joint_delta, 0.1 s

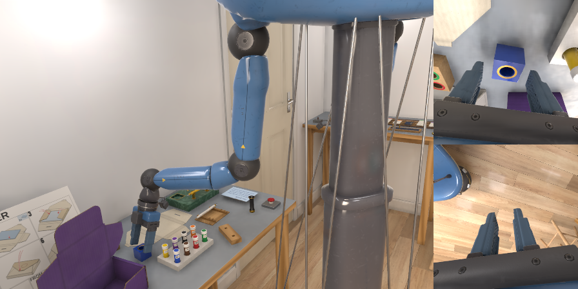R joints 21 13 88 0 -101 95, 489 -371 136, 0 0 -100, 90 -43 0, 26. L joints 59 -1 87 -18 -76 64, 215 576 47, -18 30 -94, -86 -51 0, 66. Torso joints 817. Base. Camera -845 575 697, 92 -25 -30, -28 -96 -7

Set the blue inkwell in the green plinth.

L499504469498525510500 B500500500
